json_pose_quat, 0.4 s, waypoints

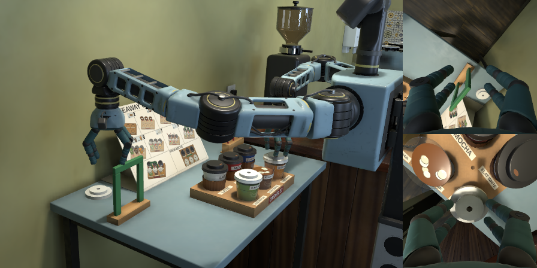R 332 -103 135, 1 -2 -100, 74 -67 2, 55, tips 19 -36 131, 19 35 131, -19 35 131, -19 -35 131. L 553 483 227, 0 0 -100, 81 58 0, 56, tips 19 36 131, 19 -36 131, -19 -36 131, -19 36 131. Base. Camera -187 1204 612, 51 -80 -30, -84 -55 4
{"right": {"position": [0.332, -0.103, 0.135], "rotation": [0.010, 0.913, 0.407, 0.003], "gripper": 0.055, "thumb": [0.019, -0.036, 0.131], "index": [0.019, 0.035, 0.131], "middle": [-0.019, 0.035, 0.131], "ring": [-0.019, -0.035, 0.131]}, "left": {"position": [0.553, 0.483, 0.227], "rotation": [0.000, -0.456, -0.890, 0.001], "gripper": 0.056, "thumb": [0.019, 0.036, 0.131], "index": [0.019, -0.036, 0.131], "middle": [-0.019, -0.036, 0.131], "ring": [-0.019, 0.036, 0.131]}, "base": [0.000, 0.000, 0.000]}

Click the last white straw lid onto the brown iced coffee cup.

{"right": {"position": [0.434, -0.213, 0.180], "rotation": [0.027, 0.890, 0.453, -0.028], "gripper": 0.056, "thumb": [0.018, -0.036, 0.131], "index": [0.019, 0.036, 0.131], "middle": [-0.019, 0.036, 0.131], "ring": [-0.019, -0.036, 0.131]}, "left": {"position": [0.553, 0.482, 0.227], "gripper": 0.055, "thumb": [0.019, 0.035, 0.131]}}
